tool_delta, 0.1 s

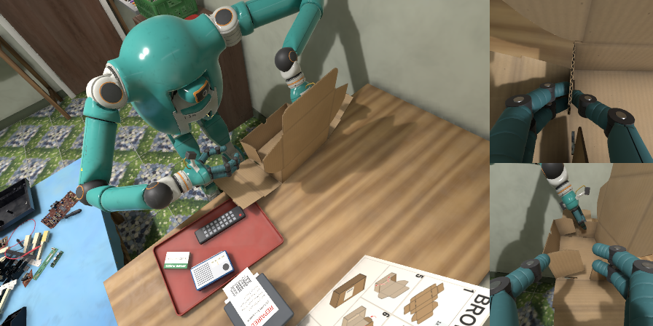R -139 572 440, 76 18 63, 65 -14 -75, 52, tips 0 -35 145, 12 33 146, -12 34 146. L 150 646 606, 38 82 -43, -75 0 -67, 0, tips 0 6 145, 12 -8 145, -12 -8 147. Base. Camera 1523, -13 81 57, 99 16 0

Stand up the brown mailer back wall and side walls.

R501501515501502500501t500500500i500500500m500500500 L498499505500499500500t500478487i500517493m500521489 B500500500
